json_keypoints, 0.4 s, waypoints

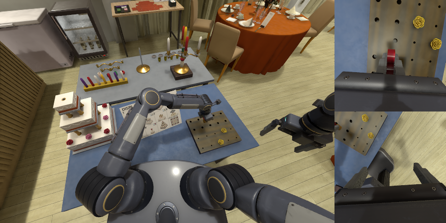R 199 -441 378, 0 0 -100, -57 -82 0, 110. L 467 -287 101, 10 -33 -94, -96 -27 -1, 13. Base. Head -1 56. Camera 43 -5 827, 56 -1 -83, -3 -100 0
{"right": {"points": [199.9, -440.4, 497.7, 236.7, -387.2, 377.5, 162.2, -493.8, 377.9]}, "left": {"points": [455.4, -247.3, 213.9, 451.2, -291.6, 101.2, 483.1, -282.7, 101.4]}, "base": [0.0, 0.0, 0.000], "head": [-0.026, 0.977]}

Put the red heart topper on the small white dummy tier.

{"right": {"points": [199.5, -440.3, 497.9, 236.5, -387.4, 377.7, 162.0, -493.9, 378.1]}, "left": {"points": [457.4, -112.0, 276.1, 454.6, -155.3, 163.3, 482.2, -147.5, 163.3]}}
